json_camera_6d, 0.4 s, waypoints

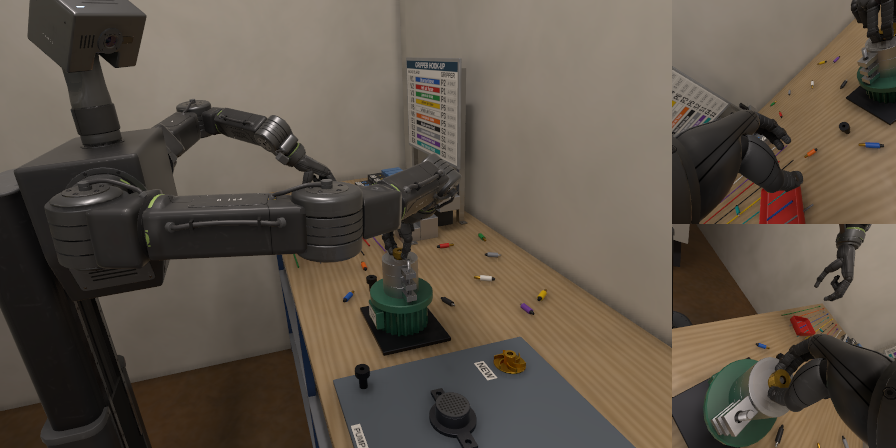R 133 58 943, 9 92 37, -54 -27 80, 20, tips 14 24 104, 20 56 105, 5 56 104, -9 36 47, -18 35 43. L -39 -67 1157, 9 92 37, -97 17 -17, 38, tips 12 -14 104, 20 -65 106, 6 -65 106, -9 -34 55, -18 -33 50. Base. Camera 604, -9 -92 -37
{"right": {"position": [0.133, 0.058, 0.943], "rotation": [-0.836, 0.274, -0.475, -0.541, -0.266, 0.798], "gripper": 0.020, "thumb": [0.014, 0.024, 0.104], "index": [0.020, 0.056, 0.105], "middle": [0.005, 0.056, 0.104], "ring": [-0.009, 0.036, 0.047], "little": [-0.018, 0.035, 0.043]}, "left": {"position": [-0.039, -0.067, 1.157], "rotation": [0.220, 0.344, -0.913, -0.971, 0.167, -0.171], "gripper": 0.038, "thumb": [0.012, -0.014, 0.104], "index": [0.020, -0.065, 0.106], "middle": [0.006, -0.065, 0.106], "ring": [-0.009, -0.034, 0.055], "little": [-0.018, -0.033, 0.050]}, "base": [0.000, 0.000, 0.000]}

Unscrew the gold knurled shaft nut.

{"right": {"position": [0.133, 0.058, 0.944], "rotation": [-0.884, 0.246, -0.397, -0.458, -0.292, 0.840], "gripper": 0.020, "thumb": [0.014, 0.023, 0.104], "index": [0.020, 0.057, 0.105], "middle": [0.005, 0.058, 0.105], "ring": [-0.008, 0.035, 0.048], "little": [-0.018, 0.034, 0.043]}, "left": {"position": [-0.039, -0.067, 1.157], "rotation": [0.233, 0.335, -0.913, -0.968, 0.169, -0.185], "gripper": 0.038, "thumb": [0.012, -0.014, 0.104], "index": [0.020, -0.065, 0.106], "middle": [0.006, -0.065, 0.106], "ring": [-0.009, -0.034, 0.055], "little": [-0.018, -0.033, 0.049]}, "base": [0.000, 0.000, 0.001]}
